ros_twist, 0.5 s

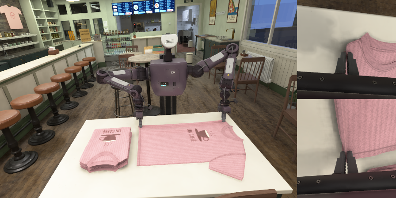R 314 -228 29, 14 1 -99, 99 7 14, 4. L 271 405 29, 15 1 -99, 99 7 15, 4. Base. Camera 1398 -60 752, -91 -8 -42, -5 100 -7

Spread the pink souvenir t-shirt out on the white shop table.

right_twist: {linear: {x: -0.016, y: 0.000, z: -0.009}, angular: {x: 0.00, y: 0.00, z: 0.00}}
right_gripper: {position: 0.002}
left_twist: {linear: {x: -0.017, y: -0.003, z: -0.009}, angular: {x: 0.00, y: 0.01, z: 0.00}}
left_gripper: {position: 0.003}
cmd_vel: {linear: {x: 0.000, y: 0.000}, angular: {z: 0.000}}
